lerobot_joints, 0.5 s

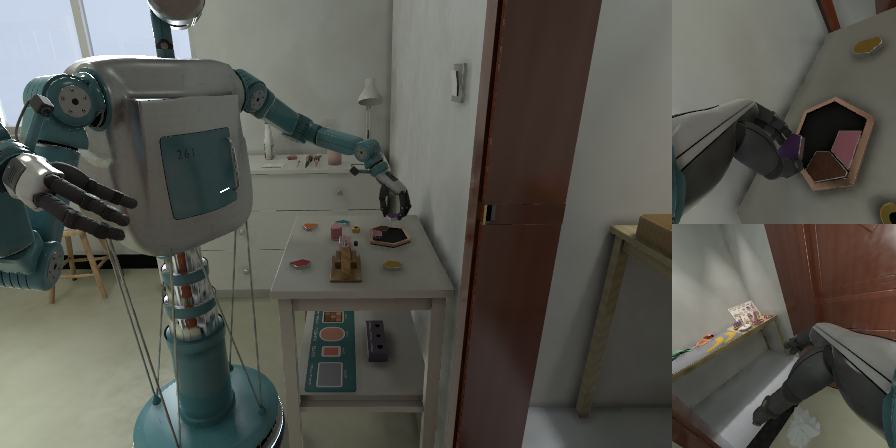R joints 8 23 44 137 58 -87 53, 424 -366 330, 54 66 -53, 80 -60 6, 96, tips 15 -12 123, 21 106 124, 4 106 125. L joints -20 62 13 101 58 -44 6, 402 503 64, 0 0 -100, -100 -1 0, 34, tips 15 -20 125, 23 -71 126, 7 -68 126. Torso joints 332. Base. Camera 917 -629 485, -51 79 -34, 84 54 -2
{"right_j1.pos": 7.9, "right_j2.pos": 22.7, "right_j3.pos": 43.9, "right_j4.pos": 137.4, "right_j5.pos": 57.8, "right_j6.pos": -86.6, "right_j7.pos": 53.5, "right_grip.pos": 100, "right_thumb_x.pos": 15.0, "right_thumb_y.pos": -12.0, "right_thumb_z.pos": 123.1, "right_index_x.pos": 21.2, "right_index_y.pos": 105.6, "right_index_z.pos": 124.3, "right_middle_x.pos": 4.0, "right_middle_y.pos": 106.3, "right_middle_z.pos": 125.3, "left_j1.pos": -19.9, "left_j2.pos": 62.2, "left_j3.pos": 13.1, "left_j4.pos": 101.1, "left_j5.pos": 58.5, "left_j6.pos": -44.1, "left_j7.pos": 6.4, "left_grip.pos": 35, "left_thumb_x.pos": 15.1, "left_thumb_y.pos": -20.5, "left_thumb_z.pos": 124.5, "left_index_x.pos": 23.4, "left_index_y.pos": -70.5, "left_index_z.pos": 125.9, "left_middle_x.pos": 6.5, "left_middle_y.pos": -67.7, "left_middle_z.pos": 126.0, "t1.pos": 332.0, "forward.pos": 0.0, "left.pos": 0.0, "turn_left.pos": 0.0}

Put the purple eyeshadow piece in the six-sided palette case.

{"right_j1.pos": 7.9, "right_j2.pos": 22.7, "right_j3.pos": 43.9, "right_j4.pos": 137.4, "right_j5.pos": 57.8, "right_j6.pos": -86.6, "right_j7.pos": 53.5, "right_grip.pos": 100, "right_thumb_x.pos": 15.0, "right_thumb_y.pos": -12.0, "right_thumb_z.pos": 123.1, "right_index_x.pos": 21.2, "right_index_y.pos": 105.6, "right_index_z.pos": 124.3, "right_middle_x.pos": 4.0, "right_middle_y.pos": 106.3, "right_middle_z.pos": 125.3, "left_j1.pos": -15.9, "left_j2.pos": 67.3, "left_j3.pos": 6.8, "left_j4.pos": 95.8, "left_j5.pos": 83.4, "left_j6.pos": -42.1, "left_j7.pos": -27.5, "left_grip.pos": 20, "left_thumb_x.pos": 16.5, "left_thumb_y.pos": -35.1, "left_thumb_z.pos": 121.7, "left_index_x.pos": 22.9, "left_index_y.pos": -63.6, "left_index_z.pos": 124.4, "left_middle_x.pos": 6.2, "left_middle_y.pos": -59.7, "left_middle_z.pos": 123.5, "t1.pos": 332.0, "forward.pos": 0.0, "left.pos": 0.0, "turn_left.pos": 0.0}
